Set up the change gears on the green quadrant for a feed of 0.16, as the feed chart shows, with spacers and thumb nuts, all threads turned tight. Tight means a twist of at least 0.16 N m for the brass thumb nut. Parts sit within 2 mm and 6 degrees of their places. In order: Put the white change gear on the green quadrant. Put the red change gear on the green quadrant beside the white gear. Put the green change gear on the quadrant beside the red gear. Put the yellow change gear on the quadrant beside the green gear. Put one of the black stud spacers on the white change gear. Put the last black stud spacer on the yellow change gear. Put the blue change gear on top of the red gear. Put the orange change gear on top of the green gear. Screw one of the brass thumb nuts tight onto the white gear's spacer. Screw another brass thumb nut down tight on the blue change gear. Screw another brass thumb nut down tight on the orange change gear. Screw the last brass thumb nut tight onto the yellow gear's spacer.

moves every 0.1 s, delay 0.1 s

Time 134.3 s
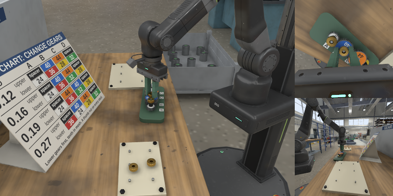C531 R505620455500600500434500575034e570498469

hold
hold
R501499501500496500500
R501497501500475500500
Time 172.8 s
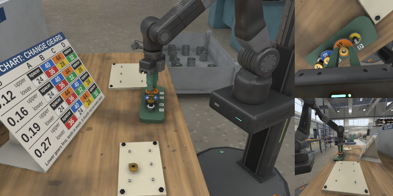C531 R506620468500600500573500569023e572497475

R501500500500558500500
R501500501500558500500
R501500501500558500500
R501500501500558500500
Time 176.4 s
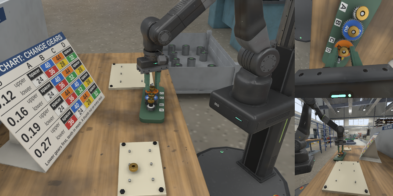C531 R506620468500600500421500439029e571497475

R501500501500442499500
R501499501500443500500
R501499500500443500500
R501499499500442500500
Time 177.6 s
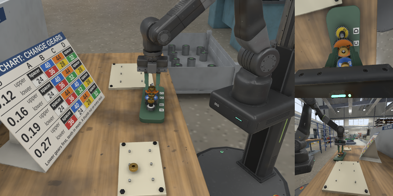C531 R506620468500600500599500517029e571497475

R501499500500443500500
R501500500500442500500
R500500500500446500487
R500499500500467500500
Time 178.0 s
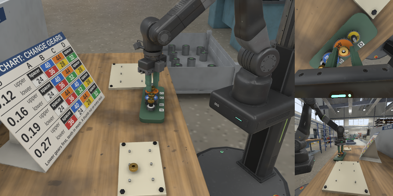C531 R506620468500600501552499585029e571497475

R501499500499488500500
hold
hold
R501499500500501500492
hold
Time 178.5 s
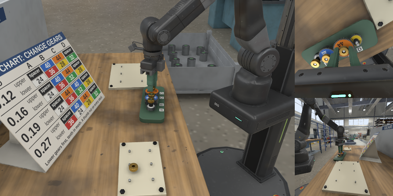C531 R506620468500600500543500590024e571497475

hold
R501499500500524500500
R501499500500549500500
R501499500500557500500
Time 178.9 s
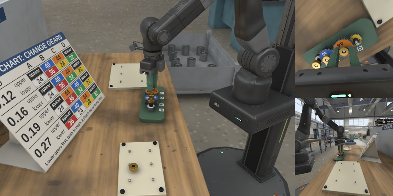C531 R506620468500600500565500576024e571497475

R501499500500558500500
R501499500500558500500
R501499500500558500500
R501499500500558500500
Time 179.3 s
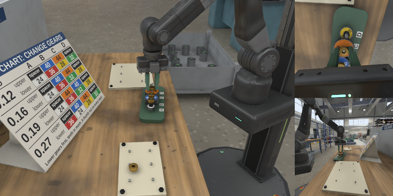C531 R505620468500600500600500499024e571497475

R501499500500558500500
R501499500500558500500
R502499500500558500500
R502499500500558500500
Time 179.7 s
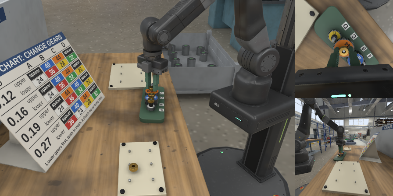C531 R505620468500600500562500422024e571497475

R502499500500558500500
R502499500500558500500
R502499500500558500500
R502499500500557500500
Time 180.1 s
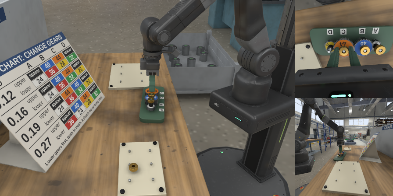C531 R505620468500600500479500402024e571497475

R502499500500557500500
R502499500500558500500
R502499500500558500500
R502499500500558500500
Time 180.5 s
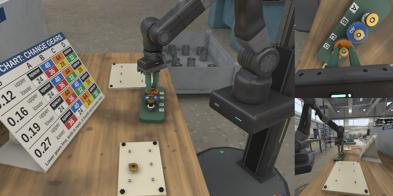C531 R505620468500600500411500454024e571497475

R502499500500558500500
R501499500500558500500
R501499500500558500500
R501499500500558500500
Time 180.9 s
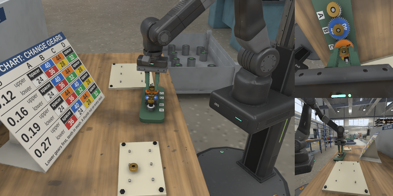C531 R505620468500600500408500539024e571497475

R501499500500554500510
R501499500500533500506
R501499500500511500500
hold
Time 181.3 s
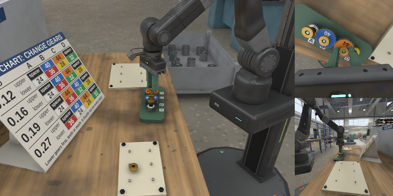C531 R506620468500600500448500586034e571497475

R501500500
hold
R501500500500496500500
R501499500500476500500
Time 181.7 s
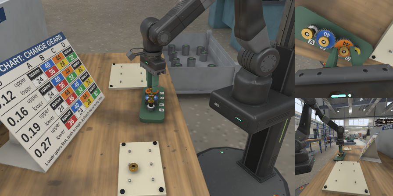C531 R506621468500600500448500585030e571497475

R501499500500454500500
R501499500499444500500
R501499500499442500500
R501499500500442500500
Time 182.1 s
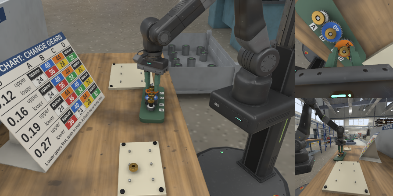C531 R506620468500600500406500533030e571497475

R501500500500442500500
R501500500500442500500
R500499501500442500500
R501499500500442500500
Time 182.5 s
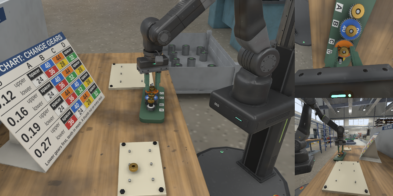C531 R506620468500600500415500448030e571497475

R501500500500443500500
R501500500500443500500
R501499500500442500500
R501499500500442500500
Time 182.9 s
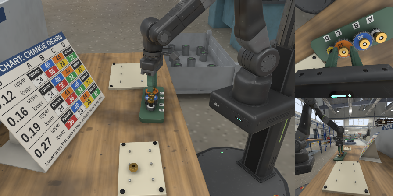C531 R506621468500600500486500401030e571497475

R501499500500442500500
R501500500500442500500
R500500501500442500500
R500499501500442500500
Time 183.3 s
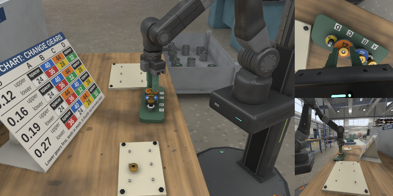C531 R506621468500600500568500426030e571497475

R501499500500442500500
R501499500500442500500
R501500500500443500500
R501500500500443501500
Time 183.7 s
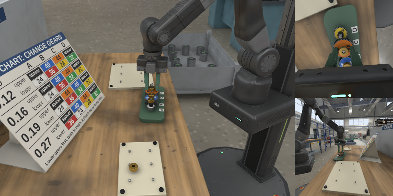C531 R506620468501600500600499506030e571497475

R501499500500442501500
R501499500500442500500
R501499500500446500484
R501500500500467500500
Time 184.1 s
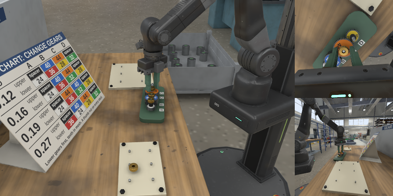C531 R506620468500600500560500580030e571497475

R501499500500489500500
R501499500500498500500
hold
hold
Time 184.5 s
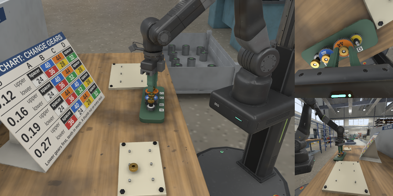C531 R506621468500600500543500590024e571497475

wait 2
R500499500500524500500
R500499500500548500500
R501499501500556500500
R501499501500557500500
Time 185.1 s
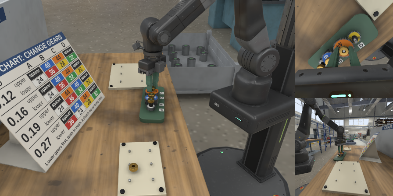C531 R506621468500600500579500561024e571497475

R501499501500557500500
R501499501500556500500
R501499501500556500500
R501499501500557500500
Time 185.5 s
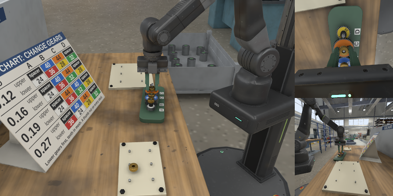C531 R505621468500600500598500480024e571497475

R502499501500557500500
R502499501501557500500
R502499501501557500500
R502499501500557500500
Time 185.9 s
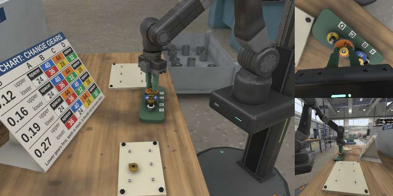C531 R505621468500600500548500412024e571497475

R502499500500556500500
R502499500500556500500
R502499500500557500500
R502499500500557500500
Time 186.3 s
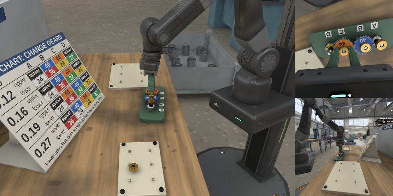C531 R505621468500600500475500403024e571497475

R502499500500557500500
R502499499500557500500
R502499499500557500500
R502499499500554500500
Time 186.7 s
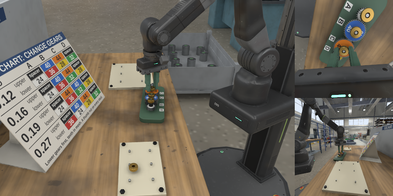C531 R505621468500600500406500466024e571497475

R501499500500541500500
R501499500500527500500
R501499500500520500500
R502499500500519500500
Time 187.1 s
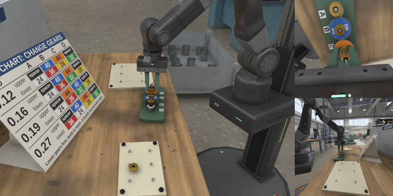C531 R505621468500600500402500520024e571497475

R502499501500519500500
R502499501500519500500
R502499500500519500500
R501499500500518500500
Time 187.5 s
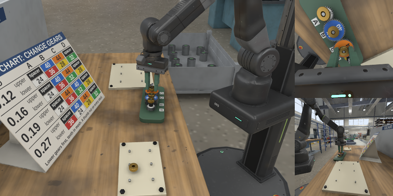C531 R505621468500600500411500545024e571497475

R501499500500512500500
hold
hold
R501499500500500500510
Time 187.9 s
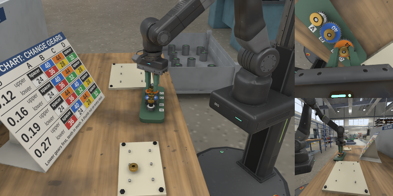C531 R505621468500600500418500557024e571497475

R502499500500500500505
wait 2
R501499500
hold
R500498500
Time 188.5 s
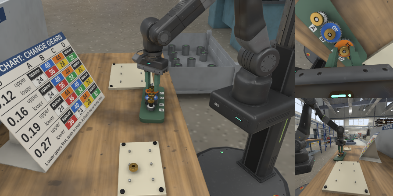C531 R506621468500600500418500557029e571497475

R501488498
R500479492500499500505
R497478474500492500500
R494484455500482500500
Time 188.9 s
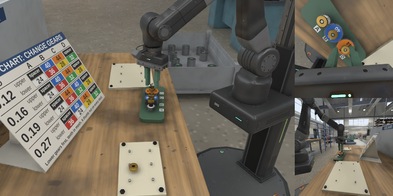C531 R505614462500600500415500553029e575495474

R493492444500473500500
R493498441500466500500
R493501440499463500500
R492502440499463500500
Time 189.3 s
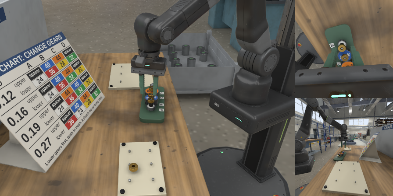C531 R501612437500600501400500507034e571499463

R492502440499464500500
R493501440500464500500
R492501440499463500500
R492501440499463500500
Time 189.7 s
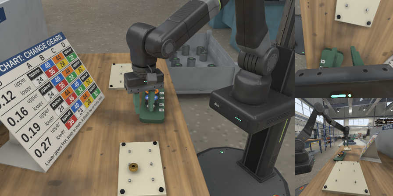C531 R497613410500600501412500453034e566506449

R492502440499464500500
R493503441499464500500
R493507443500468500500
R493512448500474500500
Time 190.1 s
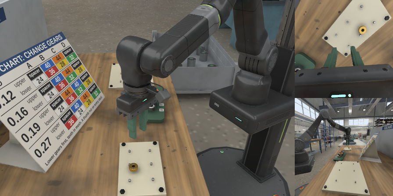C531 R494614384500600501448501414034e561518434

R495517463499484500500
R498518481499494500500
R500511493
R500503499
